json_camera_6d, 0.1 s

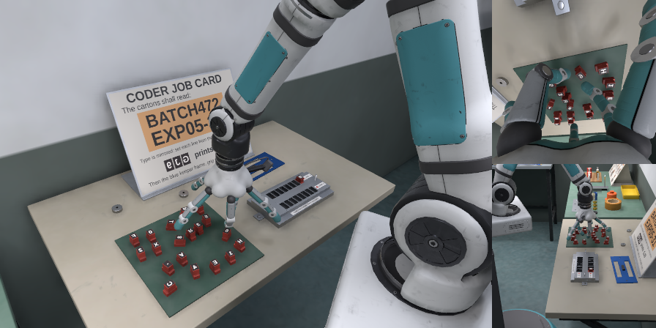R -45 121 803, -7 82 57, -44 49 -75, 91, tips 0 -22 147, 112 -36 129, 12 17 147, -69 95 129, -112 -36 129. Camera 604, 6 -84 -55
{"arm": {"position": [-0.045, 0.121, 0.803], "rotation": [0.896, 0.304, -0.323, -0.438, 0.492, -0.753], "gripper": 0.091, "thumb": [0.000, -0.022, 0.147], "index": [0.112, -0.036, 0.129], "middle": [0.012, 0.017, 0.147], "ring": [-0.069, 0.095, 0.129], "little": [-0.112, -0.036, 0.129]}}

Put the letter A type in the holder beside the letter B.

{"arm": {"position": [-0.080, 0.138, 0.773], "rotation": [0.995, 0.097, -0.018, -0.069, 0.553, -0.830], "gripper": 0.091, "thumb": [0.000, -0.023, 0.147], "index": [0.112, -0.036, 0.129], "middle": [0.012, 0.017, 0.147], "ring": [-0.069, 0.095, 0.129], "little": [-0.112, -0.036, 0.129]}}
